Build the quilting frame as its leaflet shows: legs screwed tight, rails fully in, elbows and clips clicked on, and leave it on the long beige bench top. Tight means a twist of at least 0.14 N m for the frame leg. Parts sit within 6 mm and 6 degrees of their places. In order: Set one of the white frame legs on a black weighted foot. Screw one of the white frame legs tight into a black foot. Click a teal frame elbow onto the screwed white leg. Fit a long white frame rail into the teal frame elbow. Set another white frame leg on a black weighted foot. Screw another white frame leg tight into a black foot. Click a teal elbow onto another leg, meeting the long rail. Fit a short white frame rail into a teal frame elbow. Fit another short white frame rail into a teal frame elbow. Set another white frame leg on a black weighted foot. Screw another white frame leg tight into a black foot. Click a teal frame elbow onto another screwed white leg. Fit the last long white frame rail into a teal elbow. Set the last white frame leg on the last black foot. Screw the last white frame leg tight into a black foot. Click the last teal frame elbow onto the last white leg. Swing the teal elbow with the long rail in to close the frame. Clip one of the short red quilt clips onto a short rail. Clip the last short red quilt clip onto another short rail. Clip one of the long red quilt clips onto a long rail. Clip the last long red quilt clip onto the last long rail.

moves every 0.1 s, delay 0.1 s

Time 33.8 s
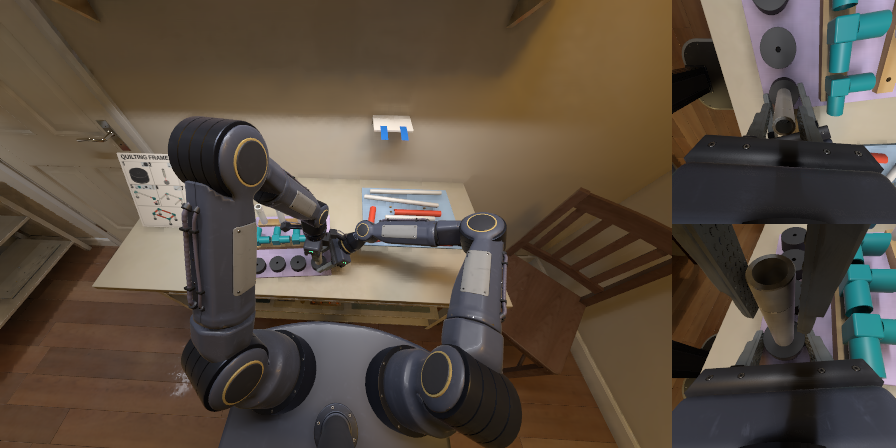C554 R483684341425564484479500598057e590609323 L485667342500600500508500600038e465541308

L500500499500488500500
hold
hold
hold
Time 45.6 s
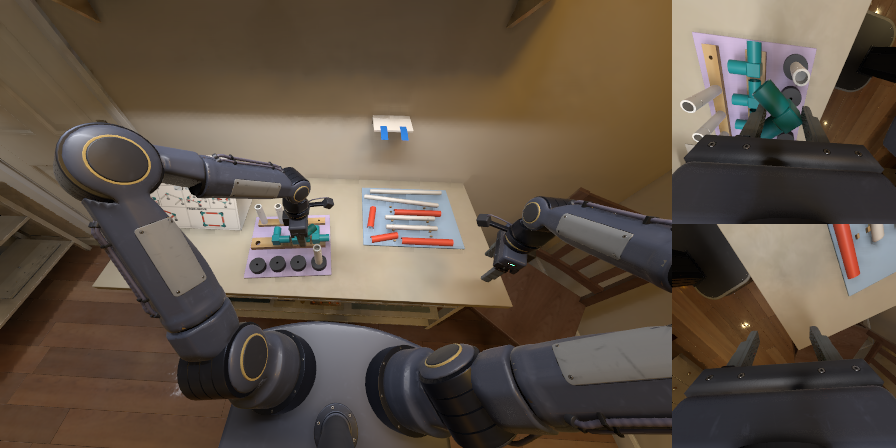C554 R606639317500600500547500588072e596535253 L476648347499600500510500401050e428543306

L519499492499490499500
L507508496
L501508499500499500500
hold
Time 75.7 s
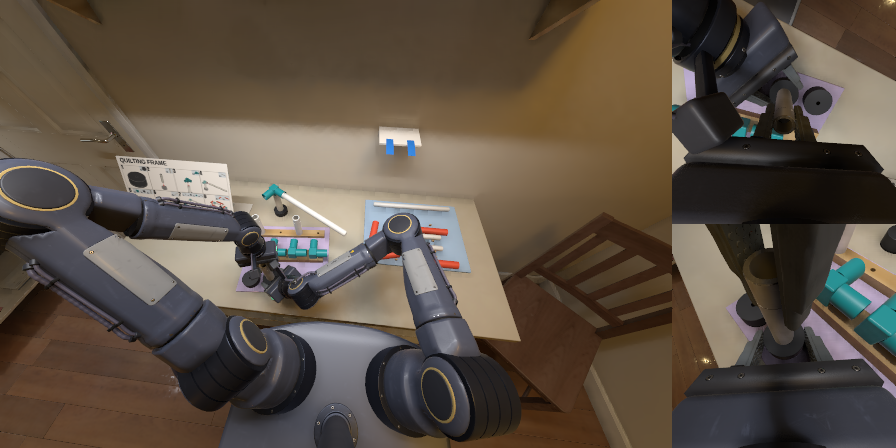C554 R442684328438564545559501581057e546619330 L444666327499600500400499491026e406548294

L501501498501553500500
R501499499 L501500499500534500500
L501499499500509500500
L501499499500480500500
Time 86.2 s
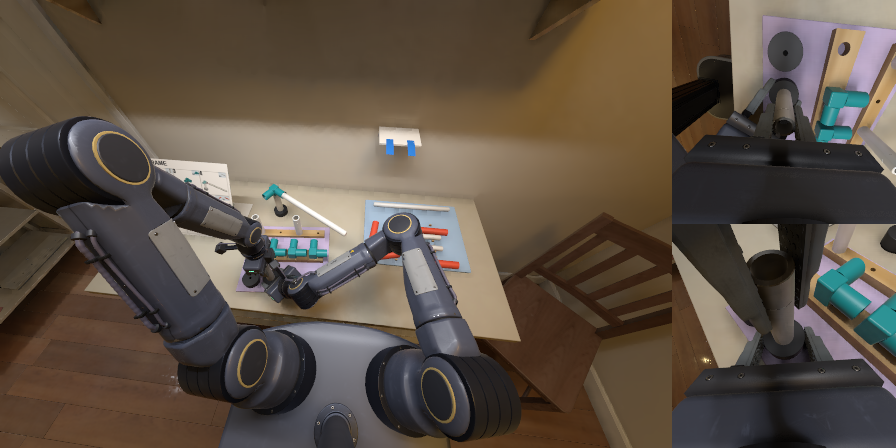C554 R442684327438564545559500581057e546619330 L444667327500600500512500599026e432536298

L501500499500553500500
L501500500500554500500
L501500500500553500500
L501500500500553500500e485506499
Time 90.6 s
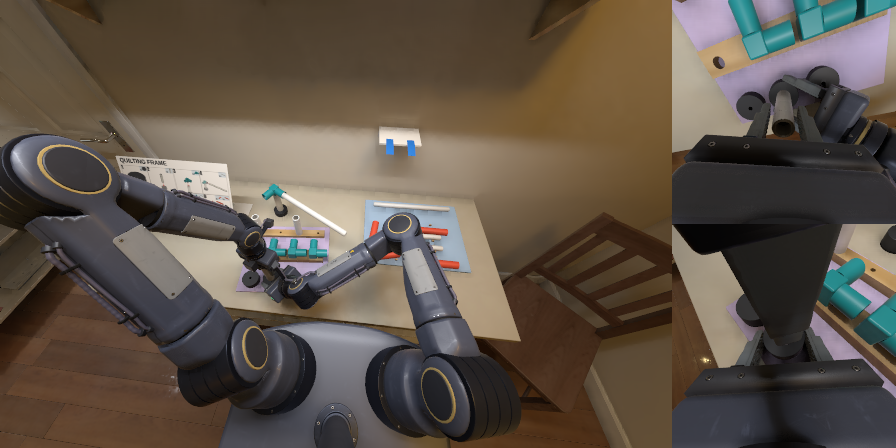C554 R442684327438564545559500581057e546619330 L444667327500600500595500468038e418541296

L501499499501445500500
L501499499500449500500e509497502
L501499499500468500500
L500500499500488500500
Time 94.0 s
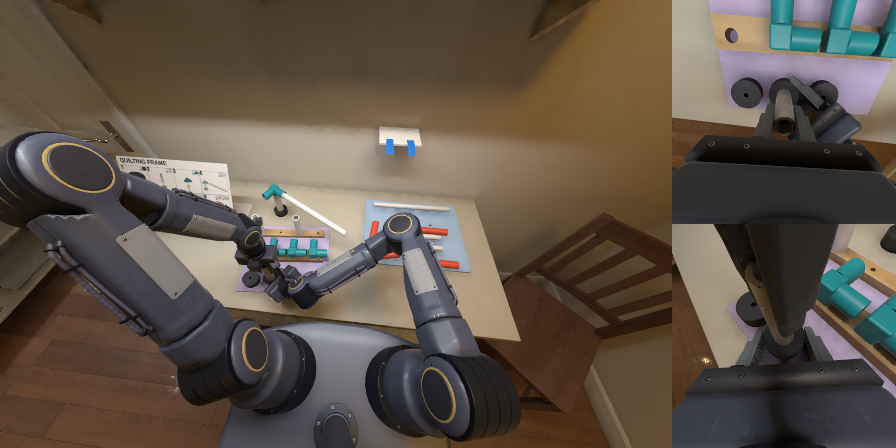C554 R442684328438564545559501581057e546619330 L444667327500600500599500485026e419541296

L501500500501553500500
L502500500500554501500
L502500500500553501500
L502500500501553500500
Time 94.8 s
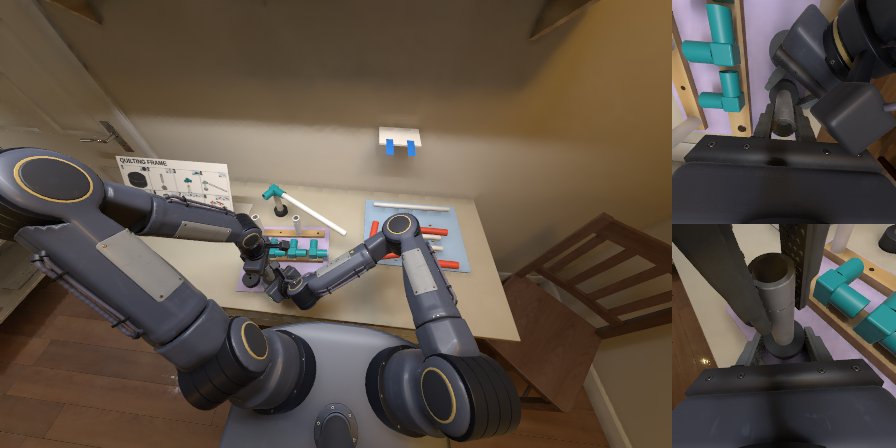C554 R443684328439564546560500580057e545619330 L444668327500600500487500401027e411545295

L501500499500555500500
L501500499500555500500
L501500499500554500500
L501500499500553500500
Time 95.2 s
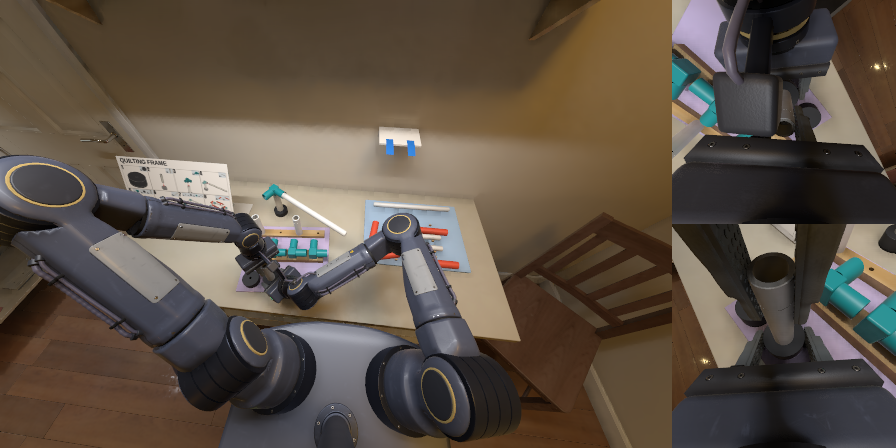C554 R443684328439564546560500580057e545619330 L444668327500600500420500441027e407548295

L501500499500554500500e488510499
L501500499500551500500
L501500500500533500500
L502500499
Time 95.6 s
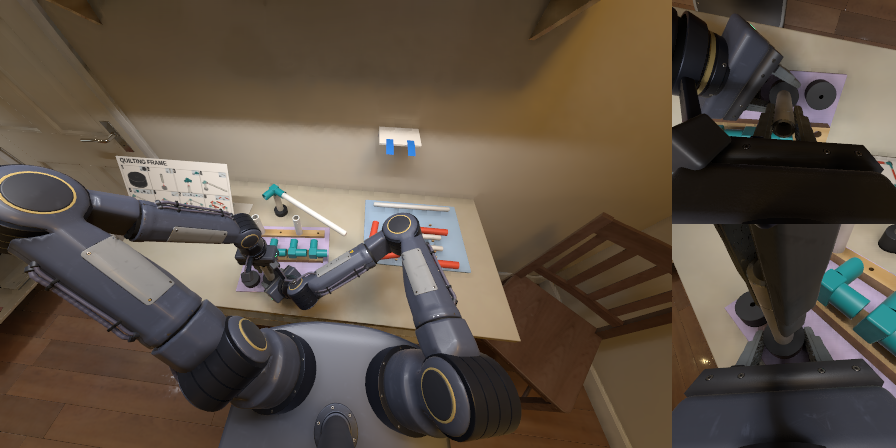C554 R443684328439564546560500580056e546619330 L444668327500600500401500513027e403551294

hold
hold
L502500498500501499500e493506499
R499499498500499501490 Le484515498
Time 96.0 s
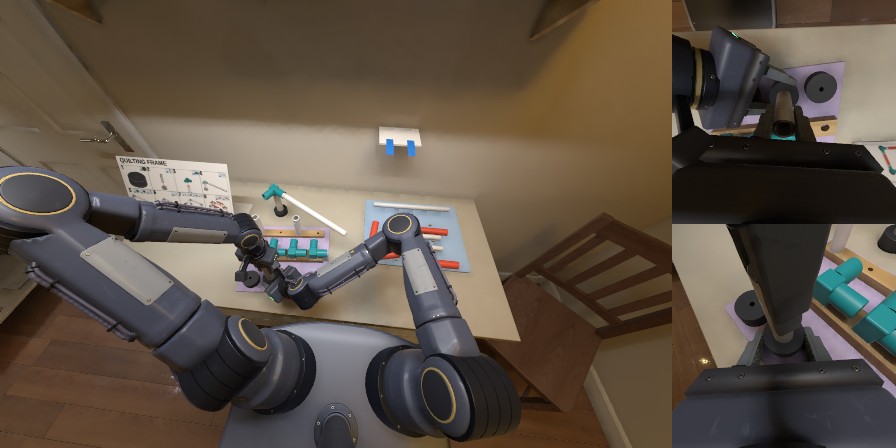C554 R443684328439564546560500580055e546619330 L444668327499600500403499523027e403551294

Le477522498
Le474527497
Le473531497
Le474534497
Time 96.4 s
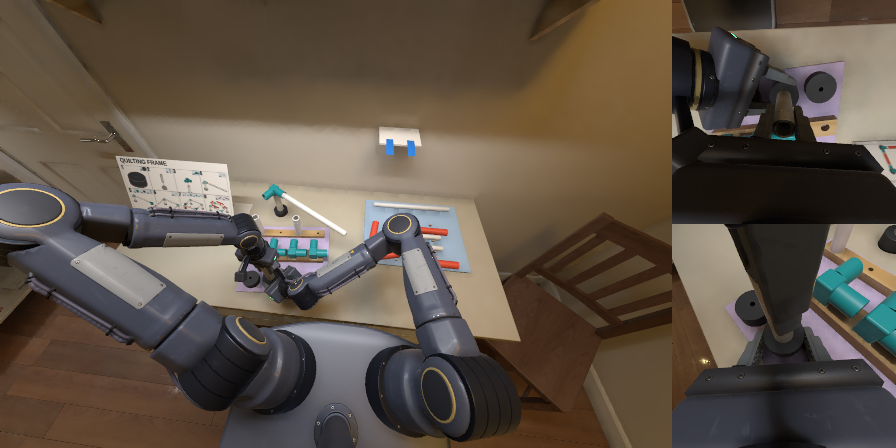C554 R443684328439564546560500580054e546619330 L443668327499600501403499523027e395559293

Le474538496
Le475542496
R499499499500499500500 Le477545496
Le481546497
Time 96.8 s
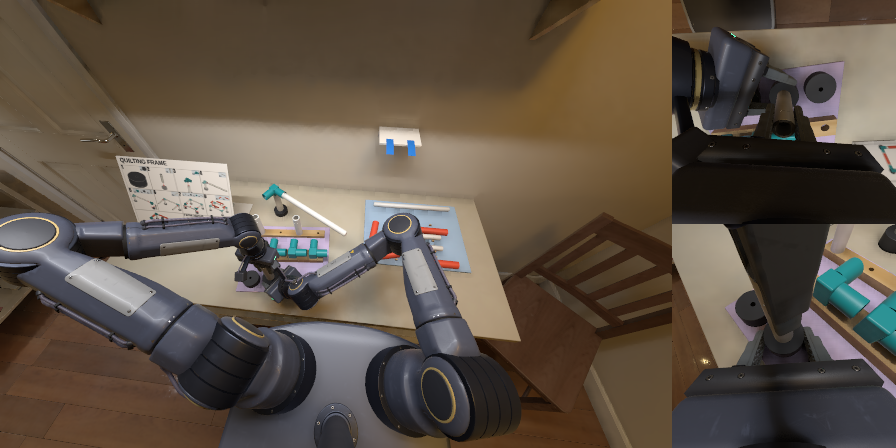C554 R443684328438564546560500580054e546619330 L444668327499600500403499524027e384573291

L503500499e488533498
Le494518499
hold
hold
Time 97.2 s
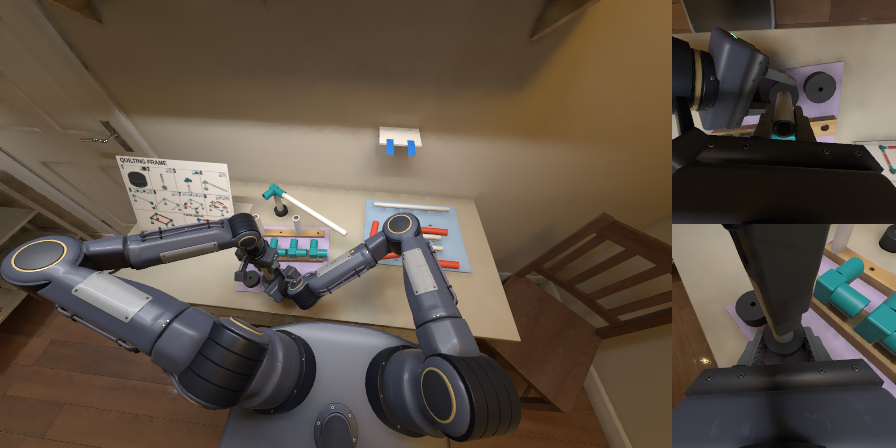C554 R443684328439564546560500580054e546619330 L444668327499600500403499524027e379586291

R500499499500499500518 L503500499500500499516
hold
hold
hold
hold
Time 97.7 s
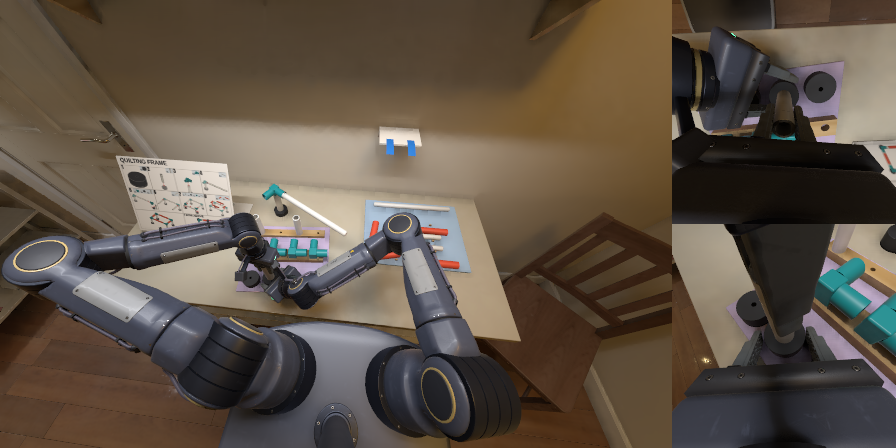C554 R442684327438564545559501580069e546619330 L444668327499600500403499524033e379586291

hold
R503497498 L501495499
R508492494 L501487499
R514483490 L500477498
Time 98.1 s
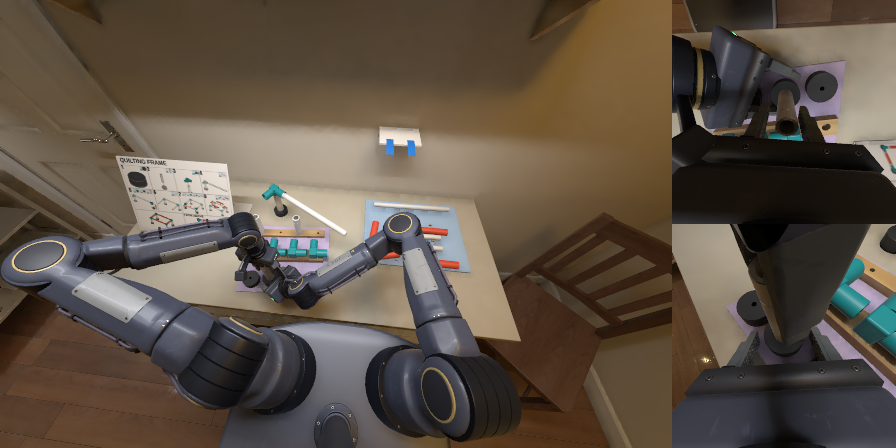C554 R443684327438564545559500581072e546618330 L444666327500600500403500524043e379586291

R518473488498501498500 L500467498500499500500e501481487
R516465491495502494500 L497462498500495500500e501480483
R509457497492502489500 L490462497500489500500
R504452502490503487497 L485464495500485500500
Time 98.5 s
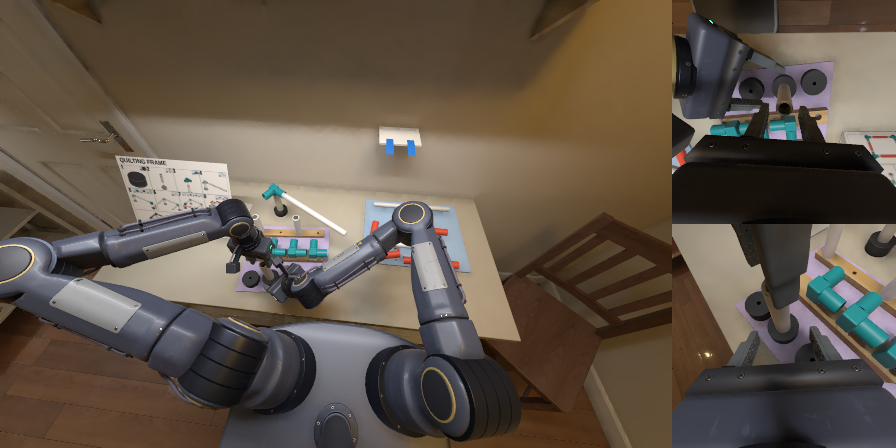C554 R449671323443570543561501580072e550609331 L443652326500600500402500519043e379578285

R501451505489504486500e492446491 L483468494500483500500
R499456509489504486500e492461491 L483471494500482500500
R497463516488503486500e489473492 L481471495500480500500
R494474523488503486500e483489495 L481470495500480500500
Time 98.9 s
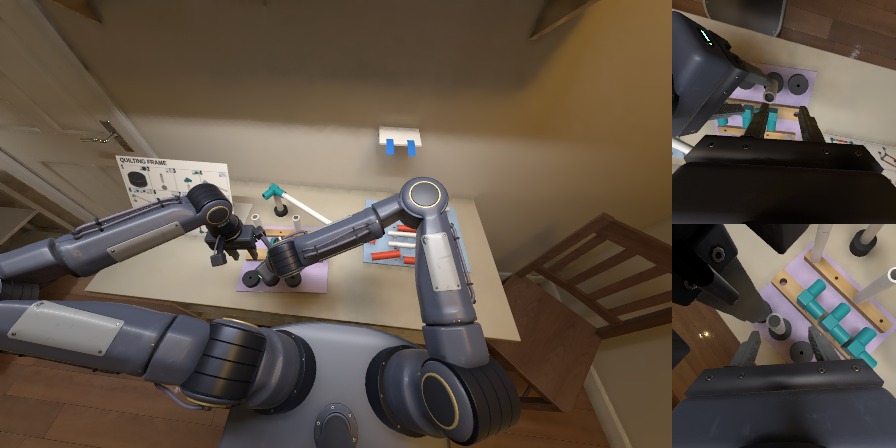C554 R450652327461586533565500576069e547586328 L435639325500600501400500493043e380569272

R491486532488503487500e476501497 L482471494499481500500
R490497537488504487497e468512498 L482471494499481500500
R490506537488504487500 L482472494500482500500
R492517531488503487500 L482471494500482501500
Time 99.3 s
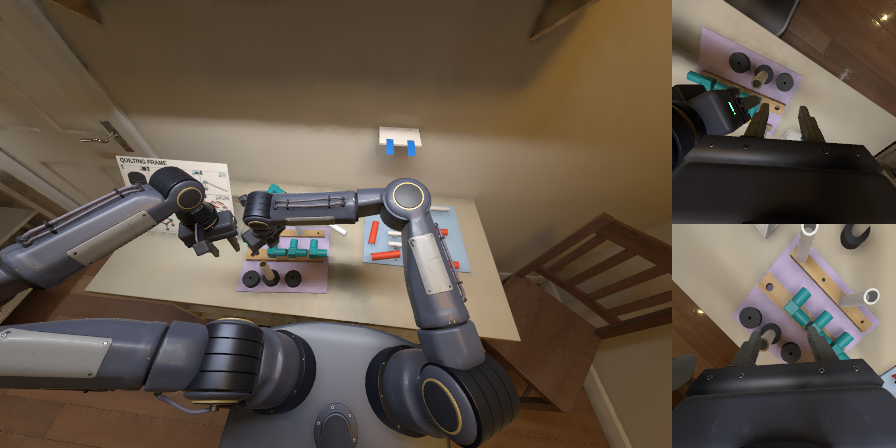C554 R446648341481597517569501573066e537585326 L427627323500600500406500465043e382563260

R495529521489503488500 L482471494500482501500
R499535513492503490500 L482471494500481500500
R501533506495502493500 L482471493500481500500
R501527503497501496500 L482471493499481500500
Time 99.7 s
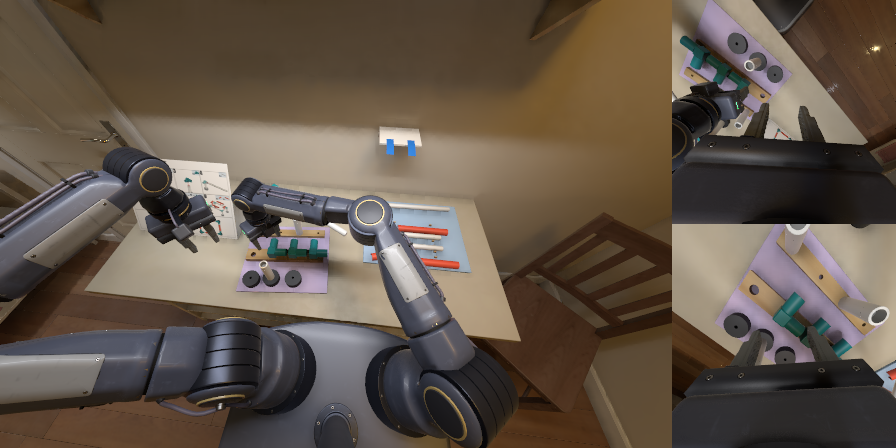C554 R444660350498600502571501570066e520595323 L419614320500600501420500440043e385560251

R501521501499501499500 L482471494499482501500
R501514500e499513501 L482472494500482501500
Re500507501 L482471494500481500500
L484474494500483500500
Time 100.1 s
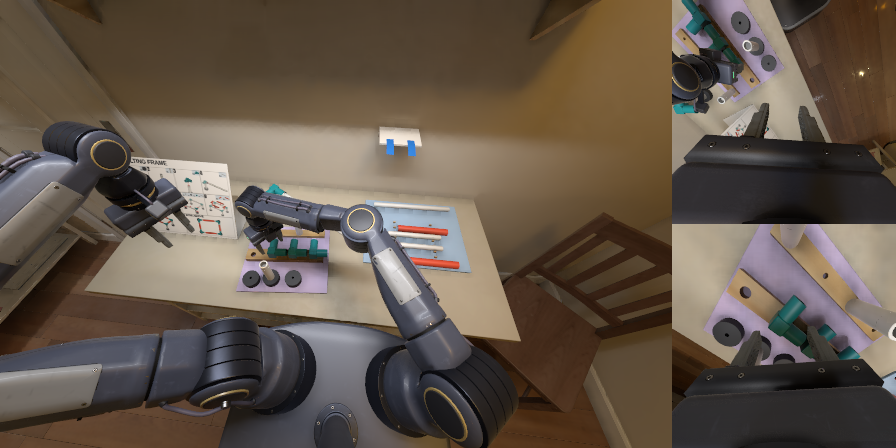C554 R444669350500600499572501569066e517601322 L411602318500600500439500421043e387557245

R500499499 L488480495500487500500
L492486497499492501500
L498494498499497501500
L501498499500499500500
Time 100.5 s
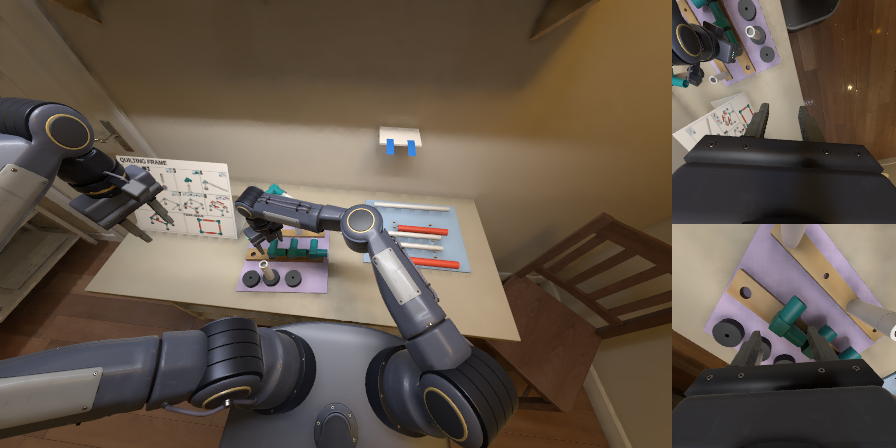C554 R443669350500600500572500569066e517602322 L406594317499600499453499411043e390555243

hold
hold
hold
R500506499
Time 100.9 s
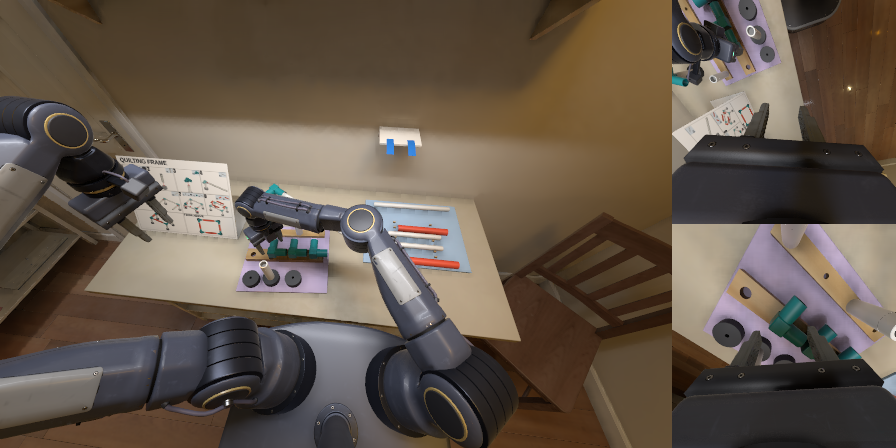C554 R443669350500600500572500569066e517602322 L406594317500600500454500411043e390555243

R499514499
R499520499
R500522499
R501520499
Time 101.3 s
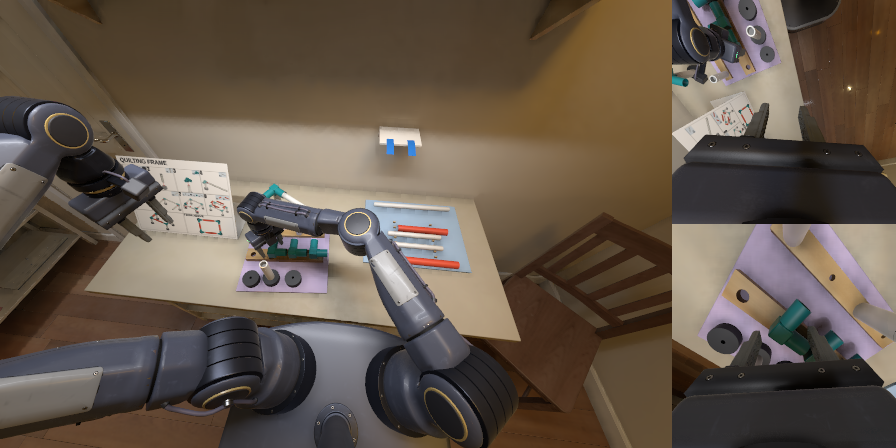C554 R443675350500600500572500569066e516604322 L406594317500600500454500411043e390555243

R501515499
R501508499
hold
R501499499
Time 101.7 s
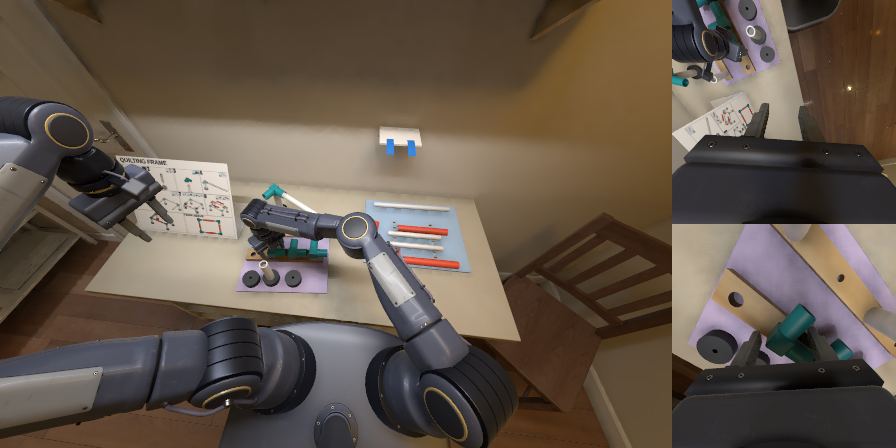C554 R443681350500600500572500569066e515608322 L406594317500600500454500411043e390555243

R501499499500500500460
R501499499500500500460
R501499498500500500460
hold
R501499499500500500460
R501499500500500500490
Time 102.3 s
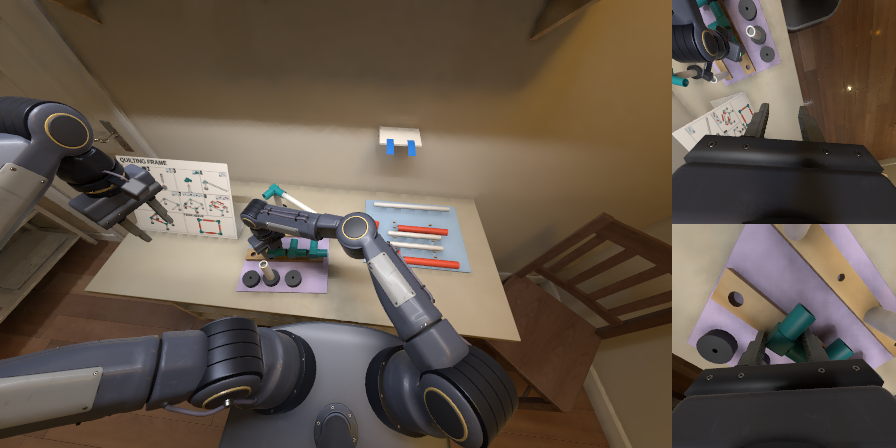C554 R443681350500600500572500569050e515608322 L406594317500600500454500411043e390555243

R500499499500500500490
R500499499500500500490
R501499499
hold
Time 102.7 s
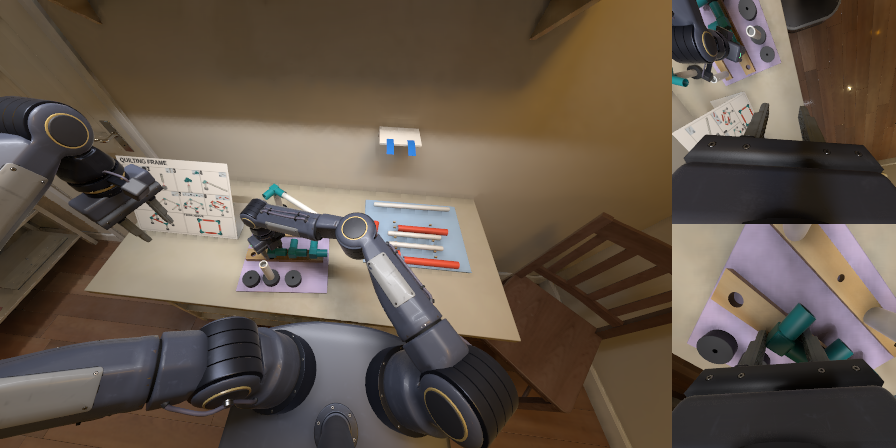C554 R443681350500600499572500569050e514608321 L406594317500600500454500411043e390555243

hold
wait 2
R501490499
R501481498501499500500
R501472497501497500500e504487501 L501499498
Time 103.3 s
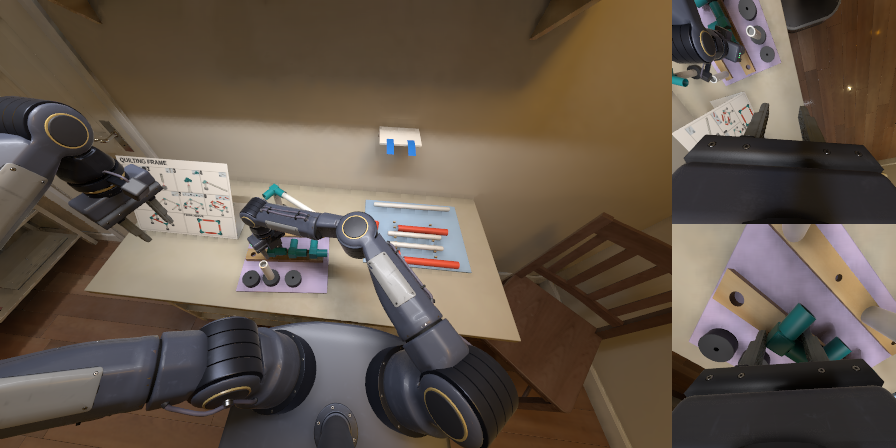C554 R443678350500600500572500569050e515607322 L406594317500600500454500411043e390555243

R501469495500495500500e503488501
R501470492499490500500
R502475487500485500500
R502479485500482500500
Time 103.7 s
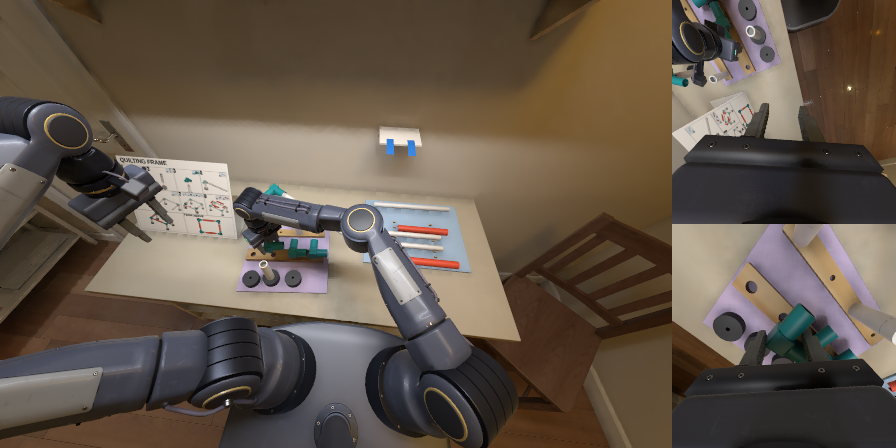C554 R443666348500600500564500577050e517601322 L406594317500600500454500411043e390555243

R502482485500482500500
R502485485500483500500
R502485485500482500500
R502484485500482500500
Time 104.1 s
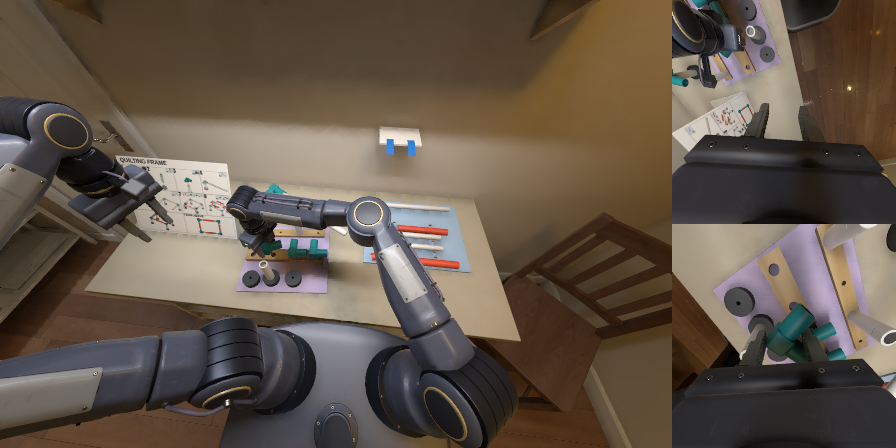C554 R443659342500600500541500591050e520596323 L406594317500600500454500411043e390555243

R502483485500482500500e503493500
R502485485500482500500e503497501
R502485485500482500500
R502484485500482500500
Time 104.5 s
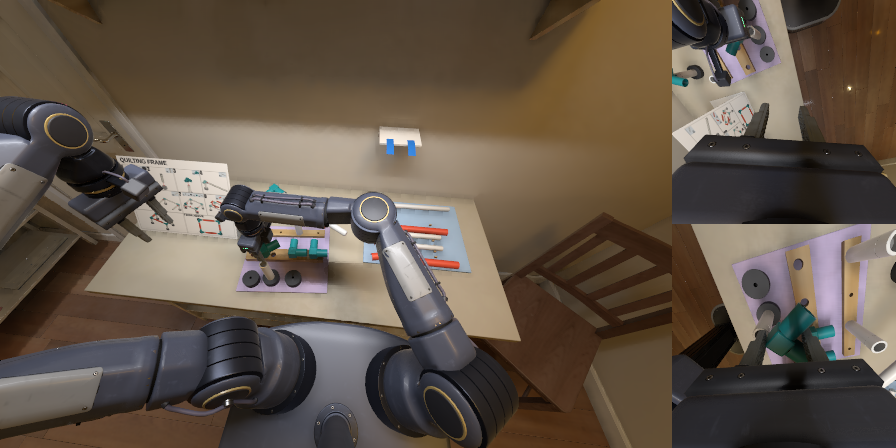C554 R444653336500600500515500599050e522593323 L406595317500600500454500411043e390555243

R502484485500482500500
R502485485500482500500
R502488486500484500500
R502498490500489500500
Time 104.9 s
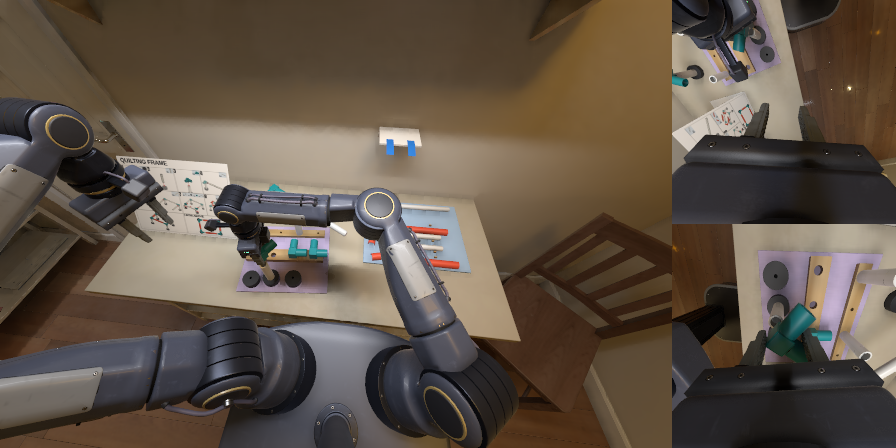C554 R444647330500600500488500599050e523589323 L406595317500600500454500411043e390555243

R501506495500494500500
R501507498
hold
hold
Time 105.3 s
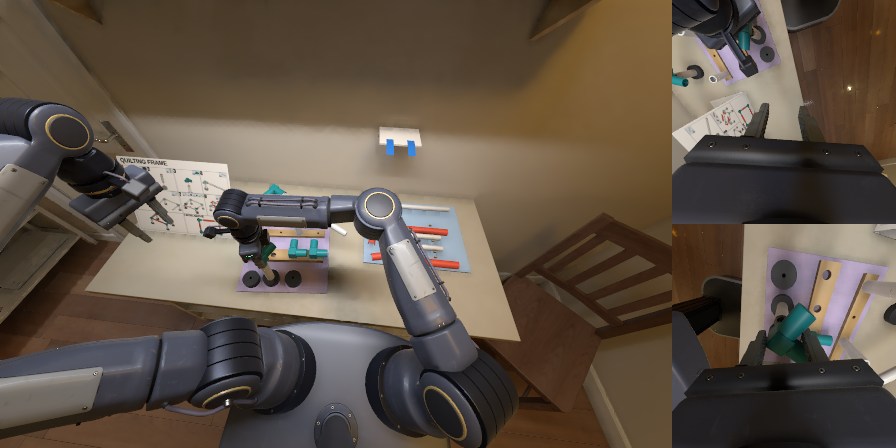C554 R444649328500600500480500598050e523589323 L406595317500600500454500411043e390555243

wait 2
R499503499499500499500
R497507499
R497509499
R499509499e497510501
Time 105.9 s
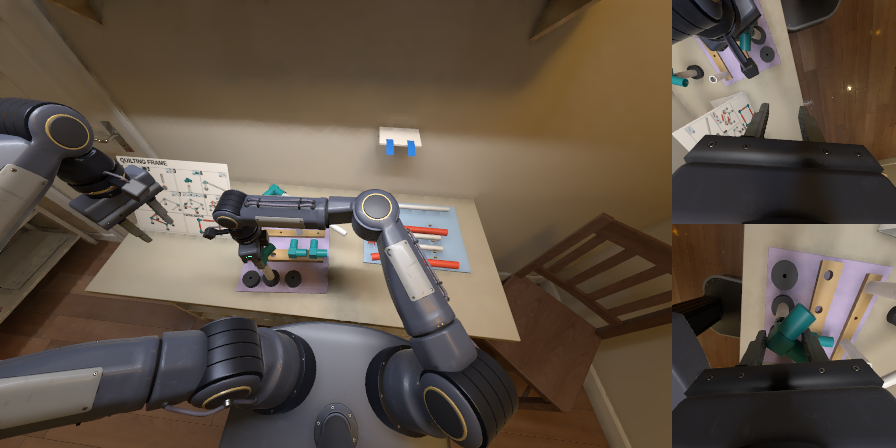C554 R444650328501600499480501598050e522590323 L406595317500600500454500411043e390555243

R500509499e498509501
R501509499
R501508499
R501507499
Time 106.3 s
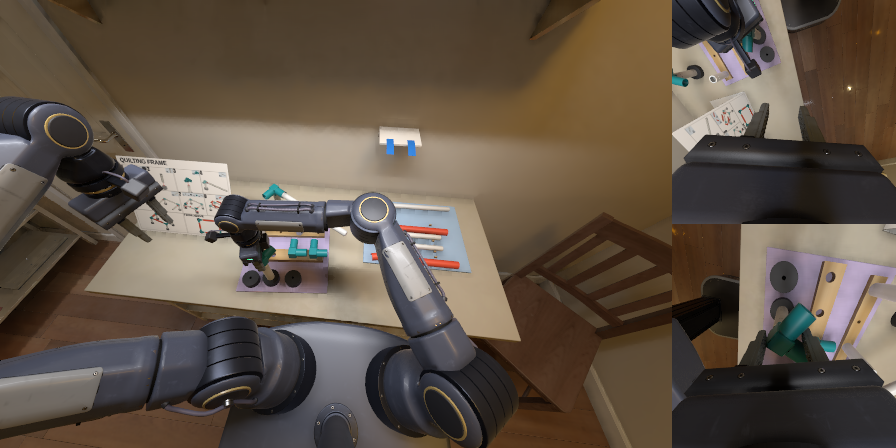C554 R443654328501600499480501598050e521593323 L406594317500600500454500411043e390555243

R502505499
hold
hold
hold
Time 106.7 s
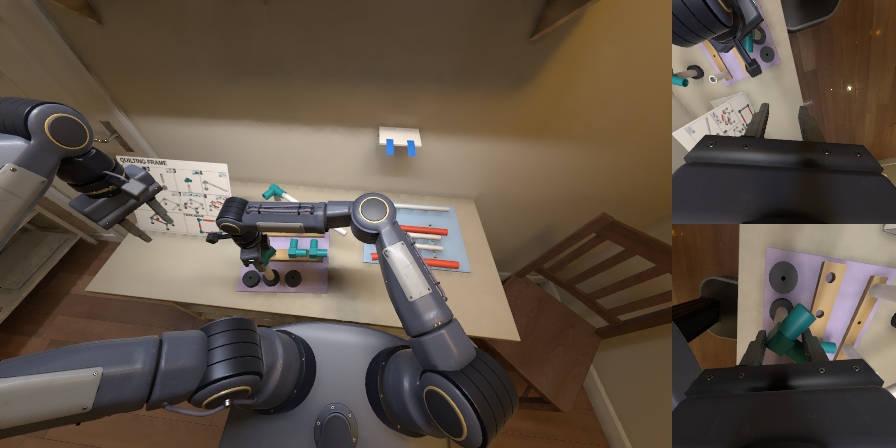C554 R443655329500600500480500598050e521593324 L406594317500600500454500411043e390555243

R501499499
R501493499
R502487498
R501482498
R501483499
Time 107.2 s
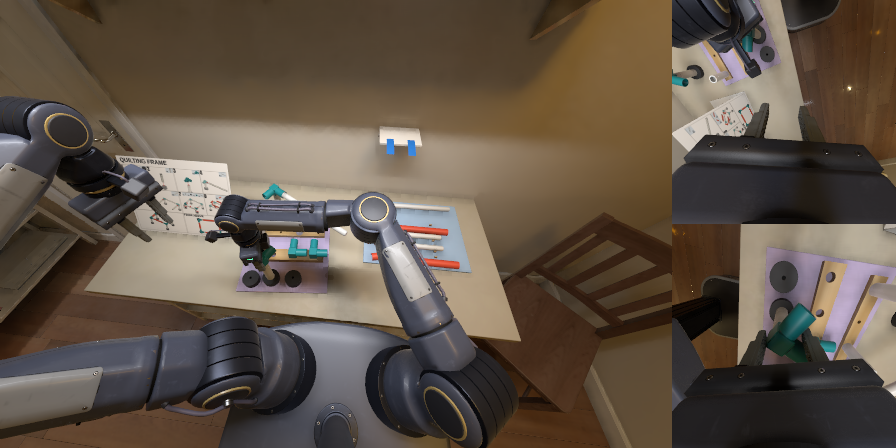C554 R443653328501600499480501598050e521592323 L406594317500600500454500411043e390555243

R500486499
R501490499
hold
hold
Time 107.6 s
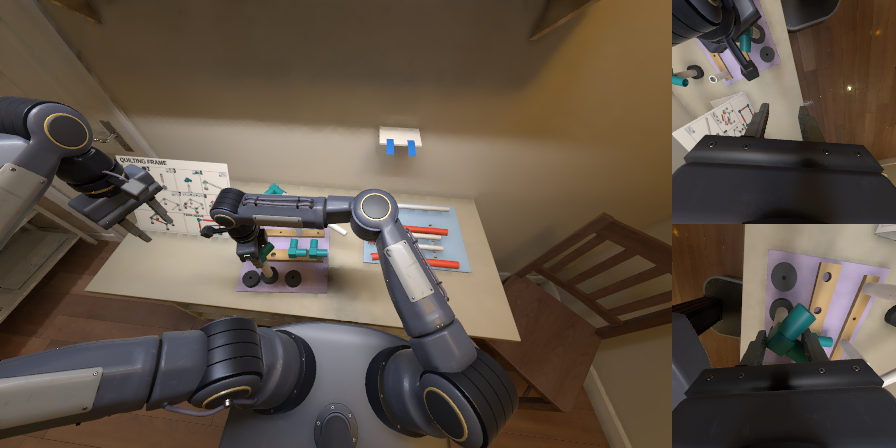C554 R443648328501600499480501598050e521589322 L406594317500600500454500411043e390555243

hold
R497490499500497500500
R493481499500494500500e489498495
R490470499500490500500
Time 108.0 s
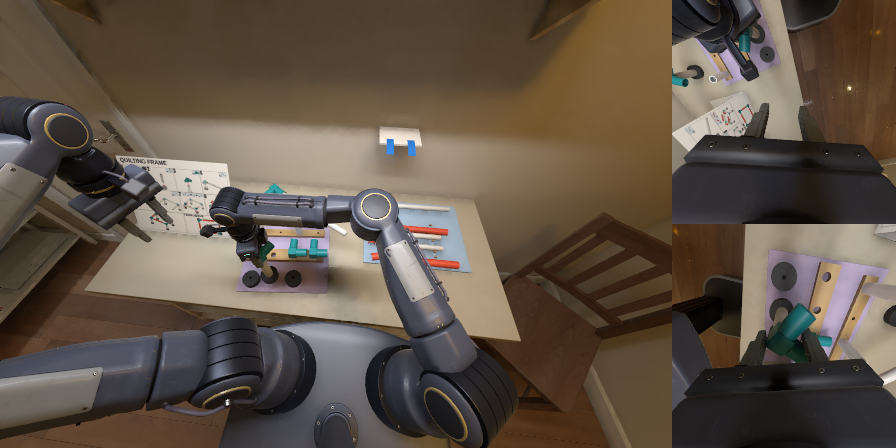C554 R443647328501600499479501598050e521588322 L406594317500600500454500411043e390555243

R490465499500486500500 L501500500
R496465498500484500500 L504503506500499500500
R505470498500483500500 L507506514500497500503e508489511
R517478498500482500500 L512511524500495501500e512483519
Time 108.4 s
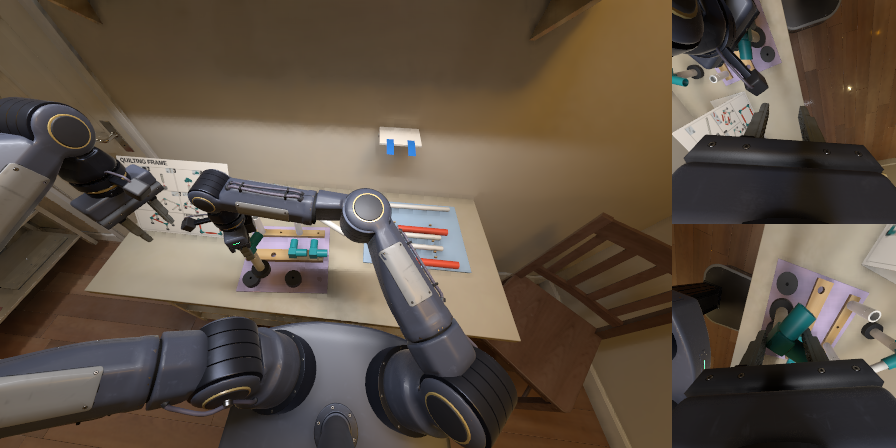C554 R439634328501600499461501592050e516584318 L406595318500600500454500411043e391554244

R528487498500482501500 L515516532500493501505e515480527
R539496498500482500500 L517519538501492500500e518478534
R546503497500483500500 L517519540501491500503e518482538
R548506496500484500500 L516519539501491500500e509494541
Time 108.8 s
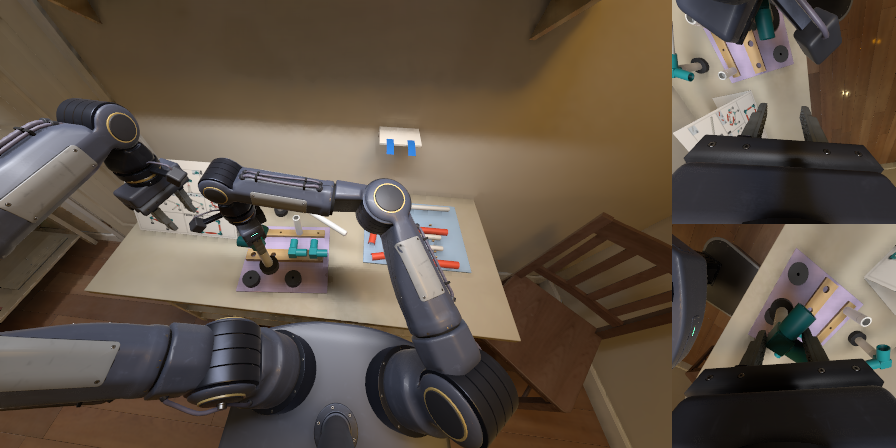C554 R450629328501600500437501578050e527581322 L412602332499600499463499407048e397545255

R546506496499484500500 L516518538501492500500e496508541
R547506496499484499500e544507508 L516518538501492500500e489518545
R550507496500484499500e547508506 L517520540501492500504
R552507497500483500500e549509503 L518522542501491500500
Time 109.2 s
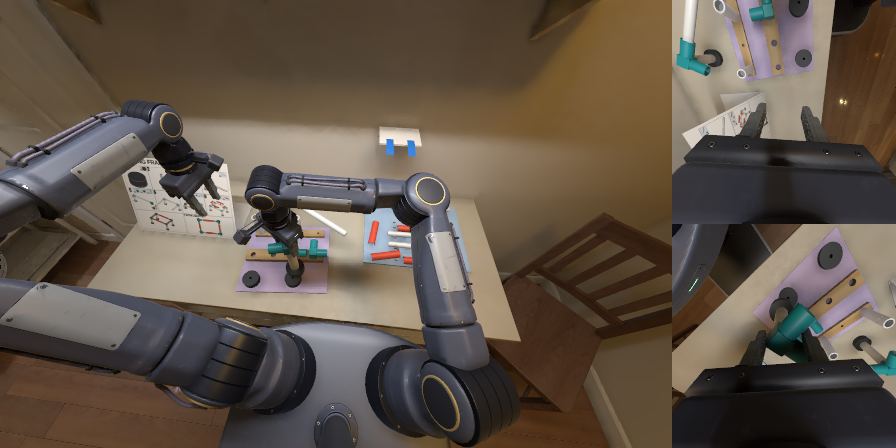C554 R470632327501600500420501560050e547583327 L418610349499600499475499403050e397547274

R552507496499482500500 L519522543501491500503
R551508496499483499500 L519521542501491500500
R552508497500483499500e549510493 L518521542501491500500
R550510502500482500500 L518522543501491500500
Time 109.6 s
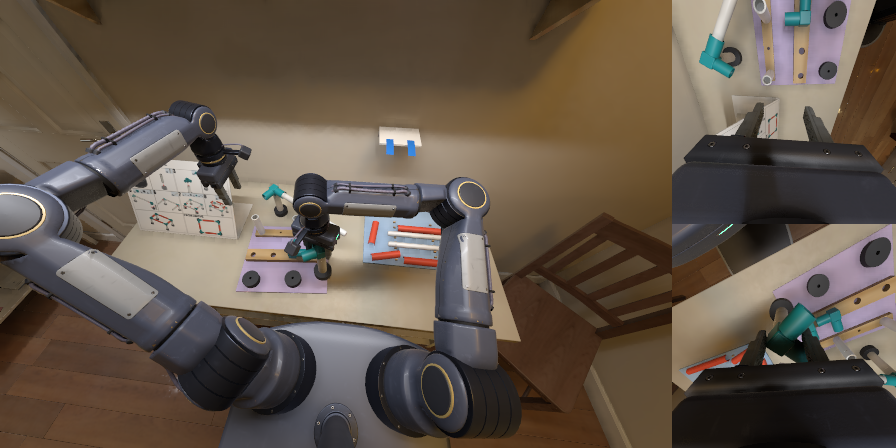C554 R492636325501600500407501538050e569586326 L425620367500600499488499401057e397557294

R547512509500482500500 L519522542501491500505
R542515517500482500500 L519522542500491501500e521529544
R537517524500482499500 L518521542500491501500e524531542
R533518529500483499500 L518522542501491500500
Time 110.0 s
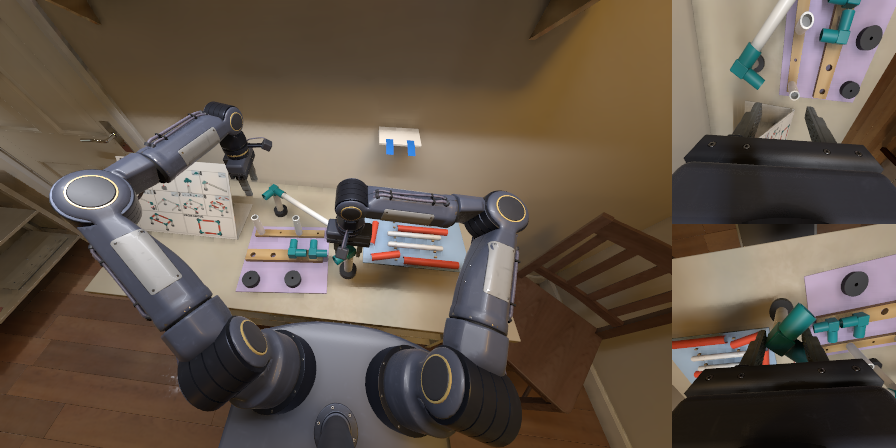C554 R511642329501600500401501512050e588592322 L432629385500600499501499400062e403568313

R527516528500485500500e518519493 L516521539501492500503
R518514523500489500500e511515496 L513521531501493500500
R509511517500493500500e504509499 L510521521501495500500
R501508511500496500500e498506502 L505519511
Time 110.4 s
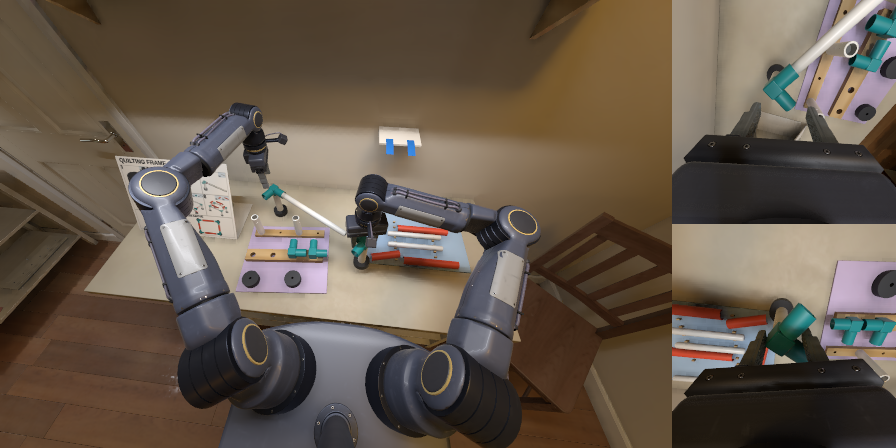C554 R523650341501600500401501489050e596599318 L439638402500600499514499401065e415579327

R495506507 L502516503
R494503504 L501510499500500500500
L500504499
hold
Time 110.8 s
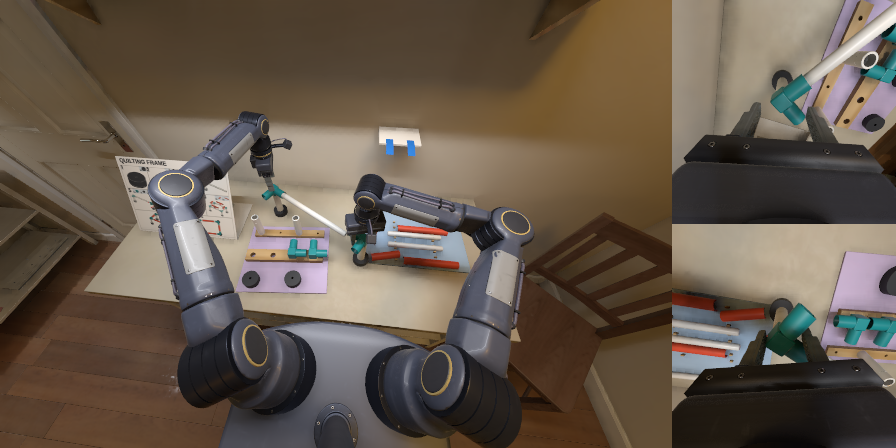C554 R522653345501600500401501486049e595601319 L440645405500600499516500401065e417583330

hold
hold
L501507497
L502515496501501500500
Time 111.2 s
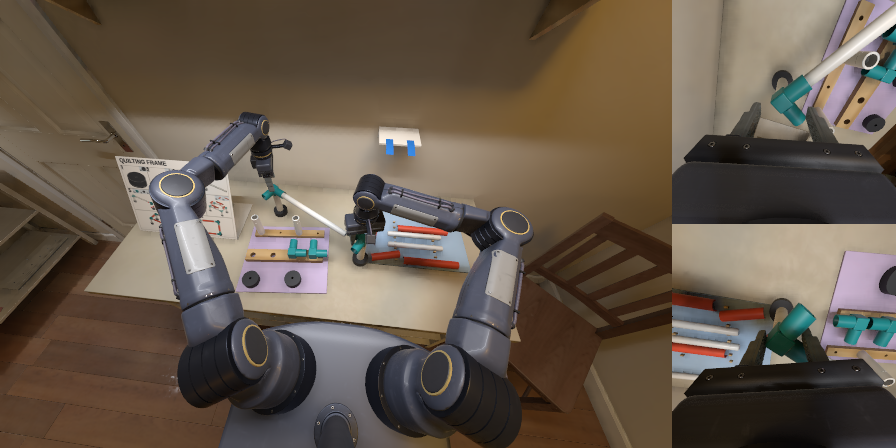C554 R522654345501600500401501486049e595601319 L440646405500600500516500401065e417584330

L501520497
L500522498500501500500
L501520499
L501514499
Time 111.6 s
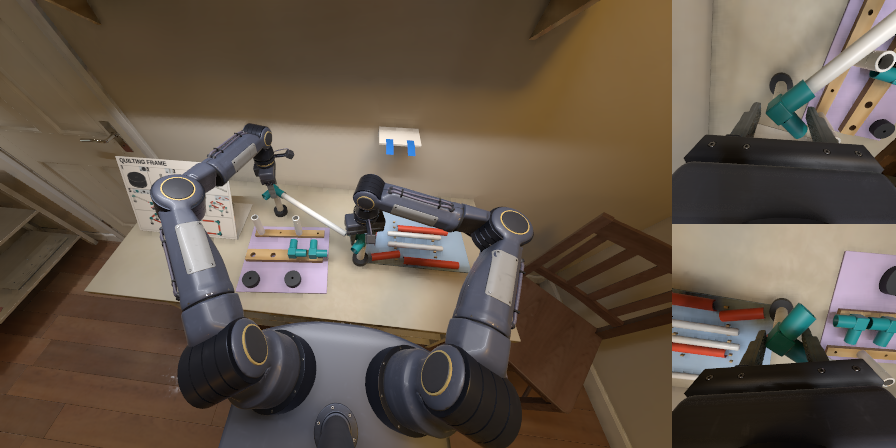C554 R522654345501600500401501486049e595601319 L440655405500600500514500401065e416587330

L501508499
hold
hold
L500498498501500500460
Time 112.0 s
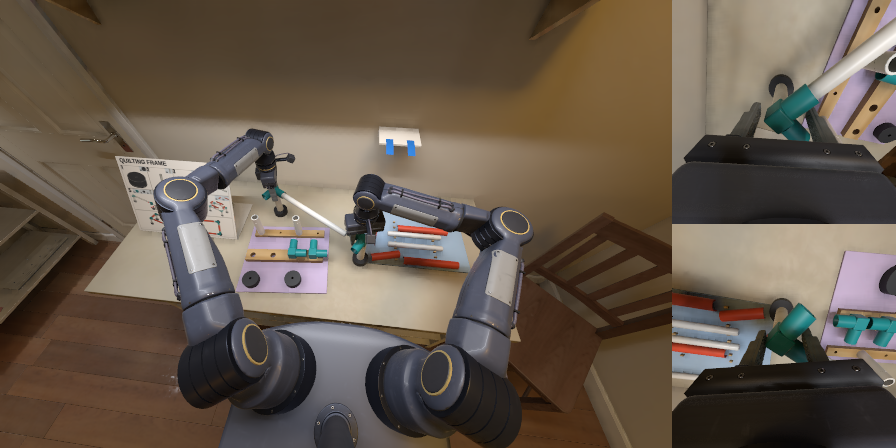C554 R522654345501600500401501486049e595601319 L441658405500600500514500401065e416589331

L500498498501500500460
L500499499500500500460
hold
L501500498500500500460
